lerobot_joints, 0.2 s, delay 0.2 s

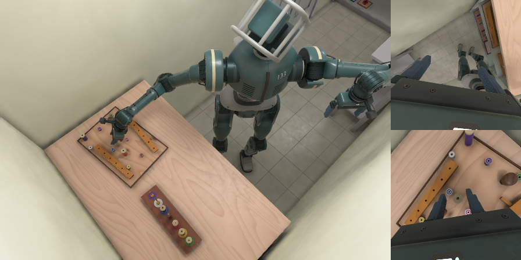R joints -29 38 54 94 26 -80 -136, 190 -727 97, 8 -49 -87, -99 -15 0, 46. L joints 127 68 -83 123 -54 115 -117, 289 279 455, 0 0 -100, 0 -100 0, 110. Torso joints 508. Base. Camera 828 -302 1421, -45 0 -89, 3 100 -1
{"right_j1.pos": -28.7, "right_j2.pos": 38.1, "right_j3.pos": 54.0, "right_j4.pos": 93.6, "right_j5.pos": 25.7, "right_j6.pos": -79.7, "right_j7.pos": -136.3, "right_grip.pos": 42, "left_j1.pos": 126.7, "left_j2.pos": 68.4, "left_j3.pos": -83.2, "left_j4.pos": 122.5, "left_j5.pos": -53.9, "left_j6.pos": 115.3, "left_j7.pos": -116.6, "left_grip.pos": 100, "t1.pos": 507.7, "forward.pos": 0.0, "left.pos": 0.0, "turn_left.pos": 0.0}

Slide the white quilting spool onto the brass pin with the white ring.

{"right_j1.pos": -28.2, "right_j2.pos": 36.9, "right_j3.pos": 51.9, "right_j4.pos": 91.5, "right_j5.pos": 24.5, "right_j6.pos": -76.4, "right_j7.pos": -135.9, "right_grip.pos": 42, "left_j1.pos": 126.7, "left_j2.pos": 68.4, "left_j3.pos": -83.2, "left_j4.pos": 122.5, "left_j5.pos": -53.9, "left_j6.pos": 115.3, "left_j7.pos": -116.6, "left_grip.pos": 100, "t1.pos": 507.7, "forward.pos": 0.0, "left.pos": 0.0, "turn_left.pos": 0.0}
